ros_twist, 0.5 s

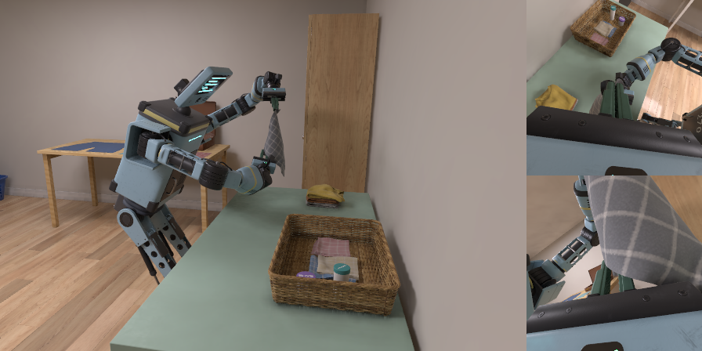R 482 96 259, -12 89 44, 94 24 -23, 13. L 532 102 476, 23 -73 -64, -95 -30 0, 2. Base. Camera 824 -1709 622, -18 95 -25, 98 19 1

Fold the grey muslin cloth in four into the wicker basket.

right_twist: {linear: {x: 0.009, y: 0.003, z: -0.004}, angular: {x: 0.00, y: 0.00, z: 0.00}}
right_gripper: {position: 0.000}
left_twist: {linear: {x: 0.000, y: 0.000, z: 0.000}, angular: {x: 0.00, y: 0.00, z: 0.00}}
left_gripper: {position: 0.001}
cmd_vel: {linear: {x: 0.000, y: 0.000}, angular: {z: 0.000}}
